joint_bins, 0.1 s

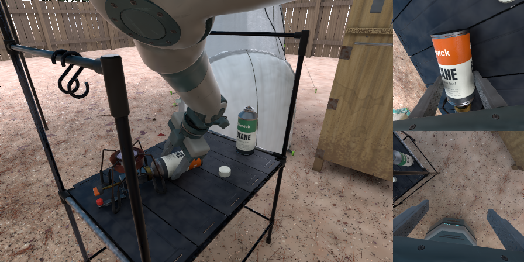R joints 107 3 -95 54 -74 97 -129, 718 14 447, 0 0 -100, 0 -100 0, 128. L joints 80 53 -120 74 54 -48 -11, 697 602 39, 35 39 -85, -76 -41 -50, 64. Torso joints 438. Camera 125 553 429, 90 -5 -44, -6 -100 -2

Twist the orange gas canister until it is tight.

128 128 128 128 128 128 128 255 128 128 128 127 128 128 127 56 128
